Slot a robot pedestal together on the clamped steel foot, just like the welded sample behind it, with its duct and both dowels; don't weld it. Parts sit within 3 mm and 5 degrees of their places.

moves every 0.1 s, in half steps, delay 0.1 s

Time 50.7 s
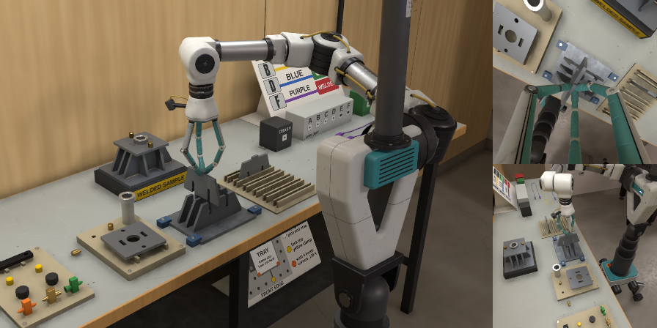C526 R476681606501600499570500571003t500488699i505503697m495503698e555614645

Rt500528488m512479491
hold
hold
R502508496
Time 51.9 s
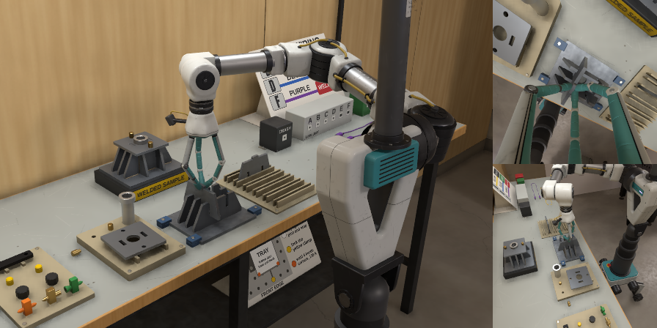C526 R476692606501600499570500571003t500488699i505503697m495503698e555619646

R499534497
R500522496
hold
hold
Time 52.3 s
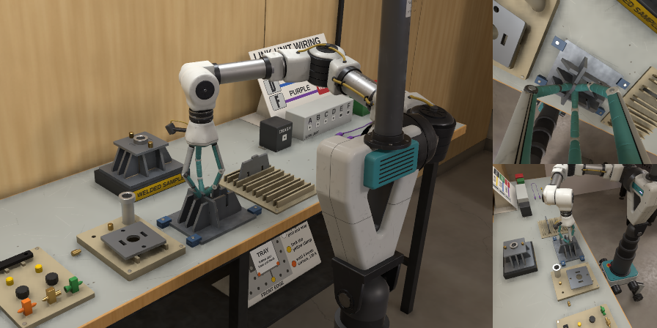C526 R476697606501600499570500571003t500488699i505503697m495503698e555622647

hold
R501498498t500522491i492485494m509485493
Rt500507497i497495498m503495498
Rt500499500i501500500m499500500
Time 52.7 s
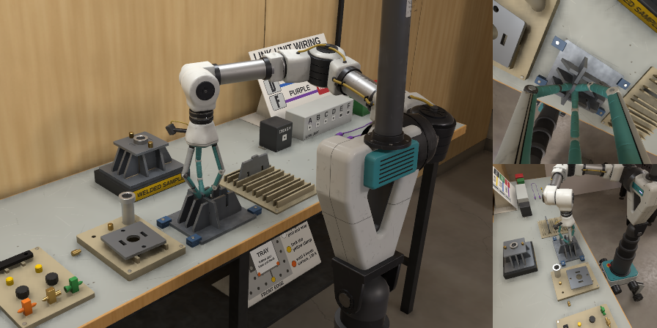C526 R476698606501600499570500571003t500488699i505503698m495503698e555622647

Rt500499500i501500500m499500500
R499496497t500498500i502500500m498500500
Rt500498500i502501500m498501500
Rt500495500i507504500m493504500
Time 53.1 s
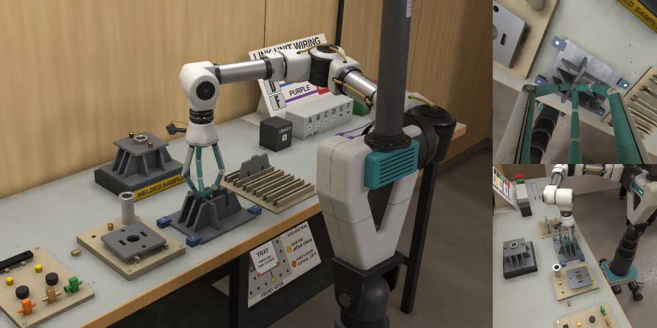C526 R476697606501600499570500571009t500485699i507504698m493504698e555622647

Rt500494501i508504501m491505501
Rt500497500i507504501
R499494497t500501500i504502501m496502501
R500478496t500501500
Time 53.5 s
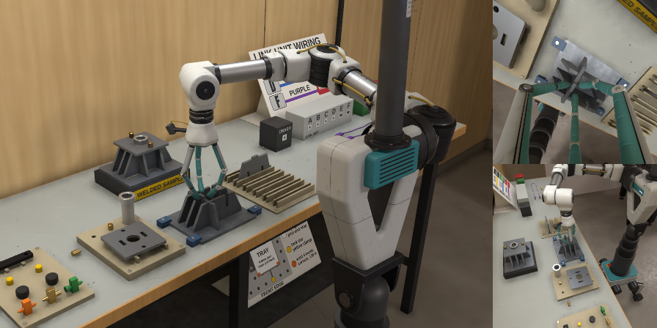C526 R476697606501600499570500571024t500480699i515509699m485509699e555622647

R504460502500504500500t500499500i503502500m497501500
R512438520502518501500i503501500
R526432542502534501500t500498500m498501500
R542442568501552498500
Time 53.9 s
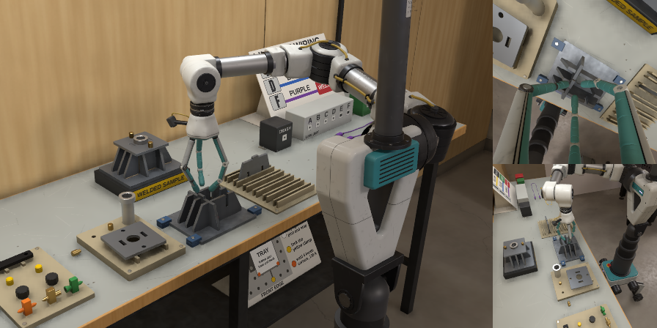C526 R477690609501600499575500566029t500479699i518510699m482510699e557618647

R552462587501564498500e574478531
R558480599501572498500e582486532
R560490602502576501500
R560494602502578501500
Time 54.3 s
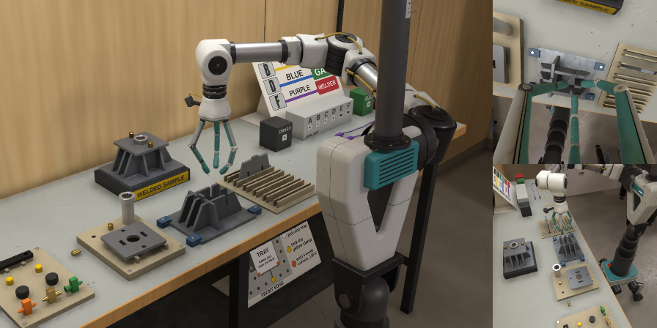C526 R486685623501600499594500535030t500478699i519510699m481510699e570615652

R560496602502578501500
R560498602501578498500
R560498604501578498500
R560498602501580498500
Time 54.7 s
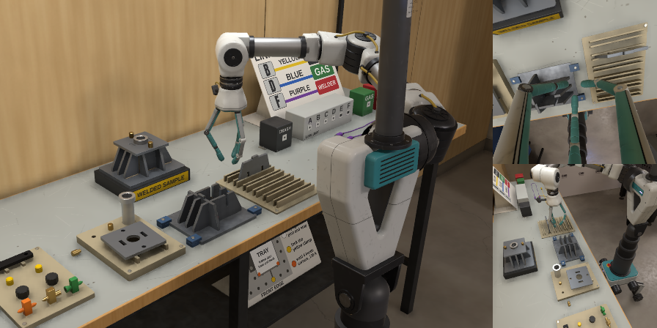C526 R494685638500600499600500499030t500478699i519510699m481510699e580615655

R560498602503580499500
R562502603503578499500
R560508602502576501500e563506509
R557522596502572501500e559512507
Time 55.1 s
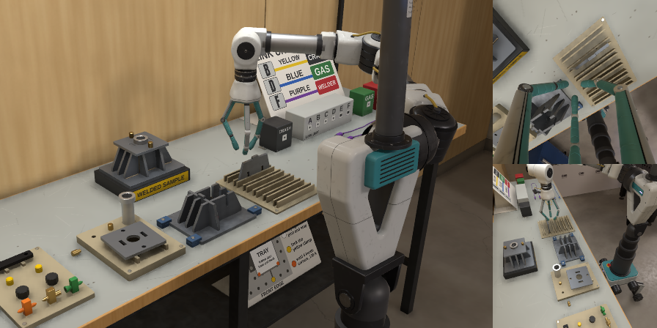C526 R503686654500600500591500458030t500478699i519510699m481510699e591616657

R548534582502562501500e548518506
R535542556500544500500e533522505
R520542532501526498500
hold
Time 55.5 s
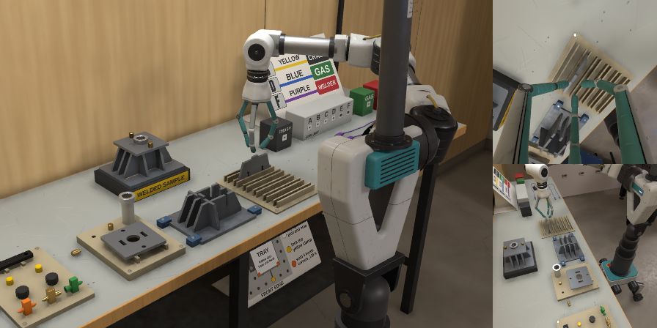C526 R511691667500600499573500432030t500478699i519510699m481510699e599618658

hold
hold
R500500496
hold
hold
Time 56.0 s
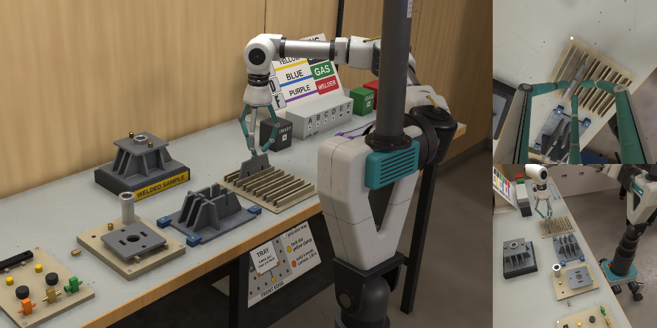C526 R511694668500600500571500429030t500478699i519510699m481510699e600620659

hold
R499504497
R499510497501500503500
R498516499
R499518497t500502500i498500500m502499500
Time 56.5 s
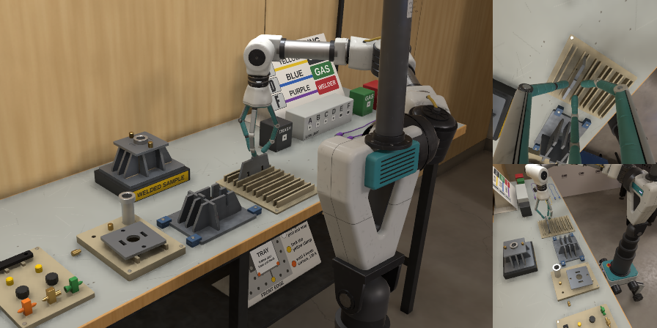C526 R511694668500600500571500429030t500478699i519510699m481510699e600620659

R499522497t500508500i494497500m507496500
R499526497t500511500i491495500m510494500
R499522497t500506500i495497500m505498500
Rt500505498i493496497m507496497
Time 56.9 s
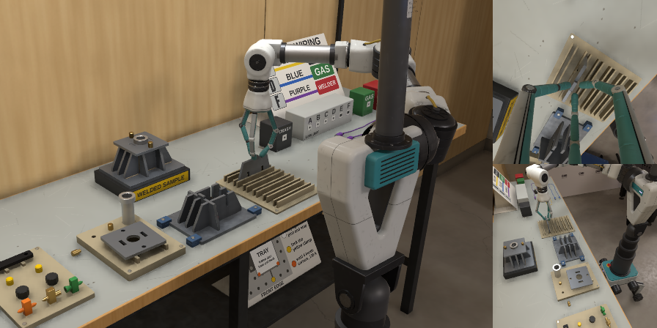C526 R511698668499600500571500429016t500486699i513508699m488507699e600622659

R501506498t500513495i484490493m516490492
Rt500521490i475485487m526484486
Rt500522490i480485489m521485488
Rt500523490i480485489m521484489
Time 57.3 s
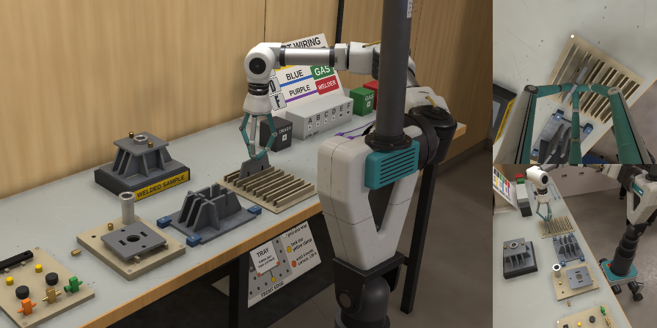C526 R511700668499600500571501429003t500489698i505505696m496505696e600623659

Rt500522492i481484490
R500496496i481483490m520483490
R500490496
R500482496
R499476497t500523491m519483489
R499470497
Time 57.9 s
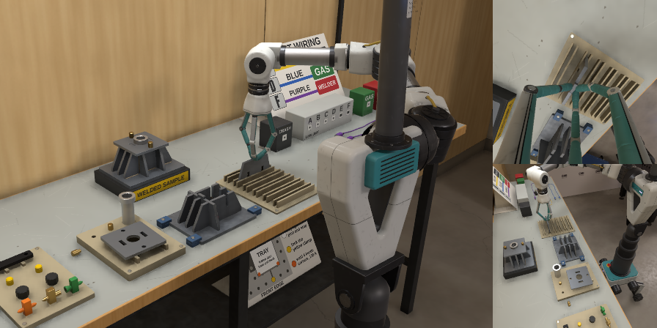C526 R511700668500600500571500429002t500489698i505504697m496504697e600622659

R499474497t500524490i482483489m518482488
hold
hold
Rt500523491i482482489m518481489
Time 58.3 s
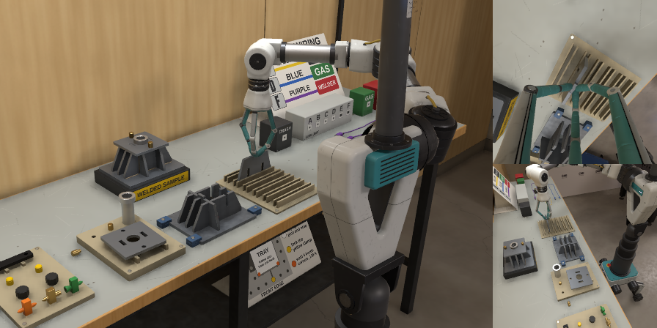C526 R511697668499600500571501429002t500489698i505504697m496504697e600621659

hold
hold
R500476496i483482489m517481489
R500450496
R499416493500498500500
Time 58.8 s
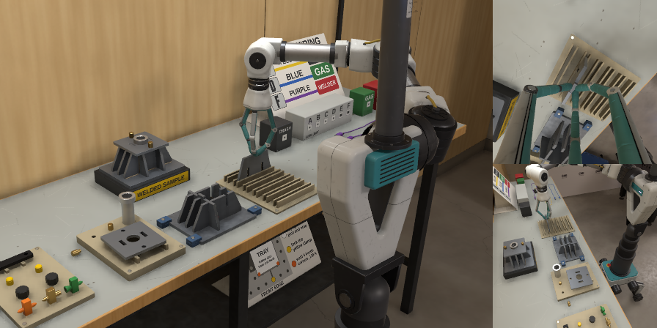C526 R511696668499600500571500429002t500488698i505503697m496503697e600621659

R496392487500492500500
R484390465500472500500t500524490i484482489m516481489
R472402439501452498500e471458490
R463430418501434498500i484482490m515481490e462464490
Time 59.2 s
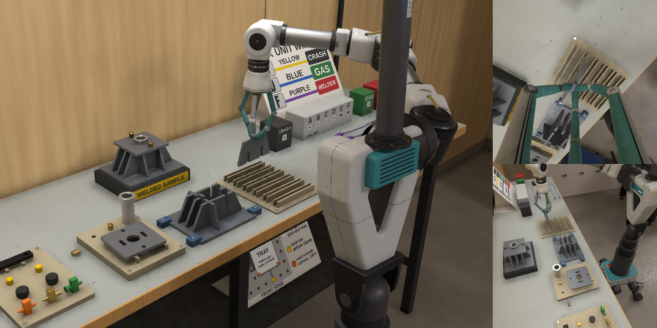C526 R510681666499600500576501435002t500488698i505503697m496503697e600616658

R457454407501424498500
R456474404501420498500
R457486402500420500500
R457492402500418500500i485481490m514480490
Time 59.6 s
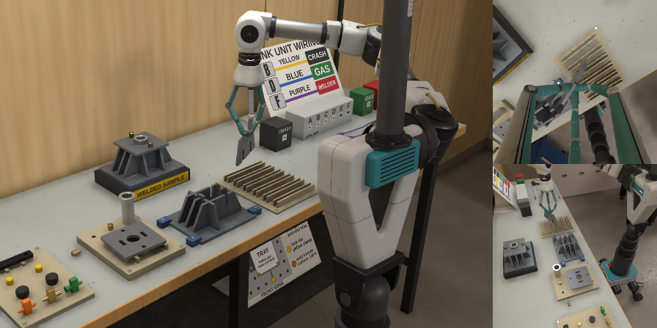C526 R504674653500600500595500469002t500488698i505503697m496503697e593611656

R457494402500418500500
R456494401500418500500
R456494401500420500500i486482491m513481491
R456498401500420500500
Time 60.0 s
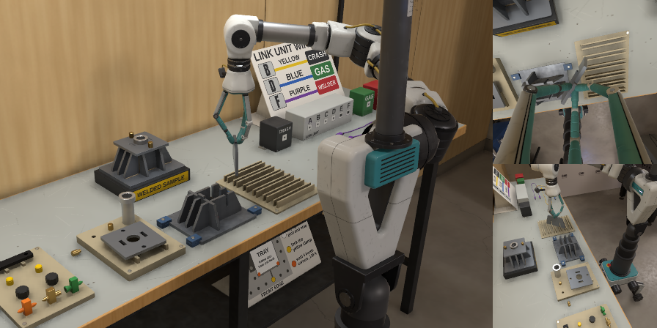C526 R497674638500600501599500513002t500488698i505503697m496503697e584611655

R456500401500420500500
R457504407500422500500e441504484
R461508413500428500500t500525490i487481491m512480491e444504483
R470516431500444500500e457504487
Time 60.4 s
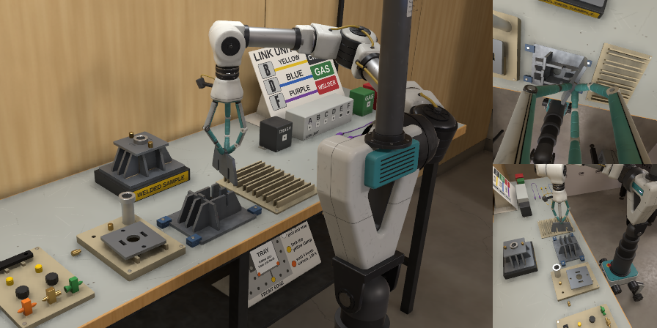C526 R490675623500600501585500553002t500488698i505503697m496503697e574611653

R480520452500462500500e471514492
R489518472500478500500e486510497
R496510487i488481491e496508500
Re502504501
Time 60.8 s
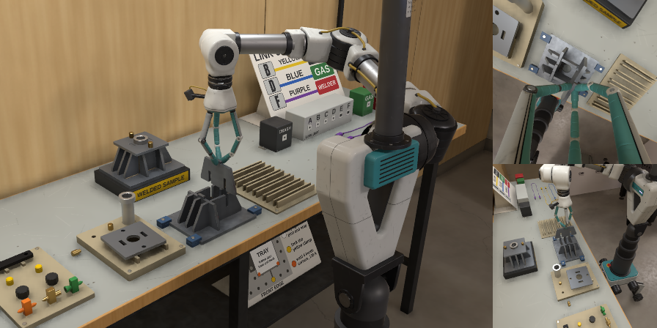C526 R486679616500600501571499570003t500487698i505502697m496502697e568612651

hold
Rt500526489i489481491m511480491
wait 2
R504498497503500504500
R505502498502500505500
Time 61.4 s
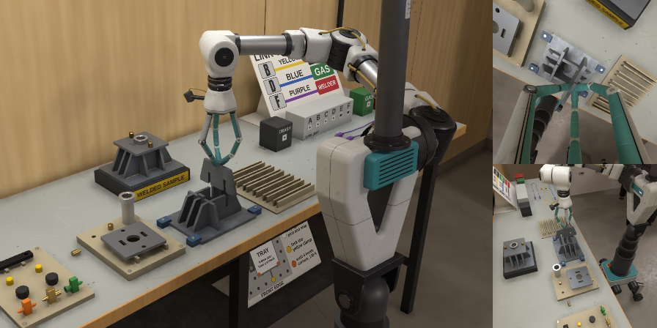C526 R486679616500600501571499570003t500487698i505502697m496502697e568612651

R505506498
R504510497
R501512498
R499512497
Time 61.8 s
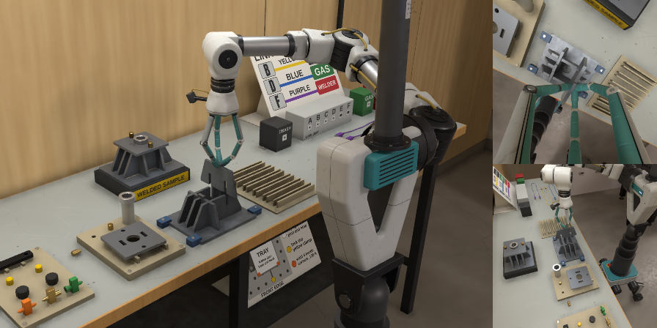C526 R487680616498600501571501570003t500487698i505502697m496502697e569613652

R499508497
hold
R500498496
hold
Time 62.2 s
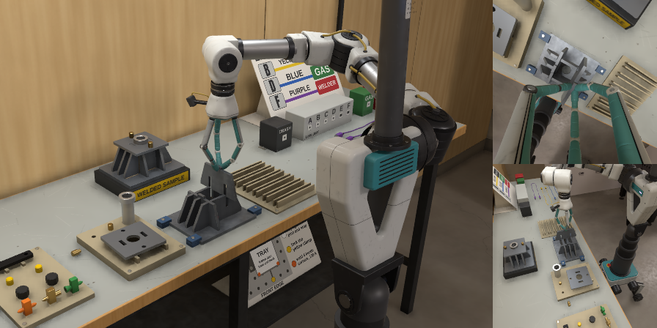C526 R487683617498600501571500570003t500487698i505502697m496502697e569614652

hold
R502508496
R502520496
R501530498
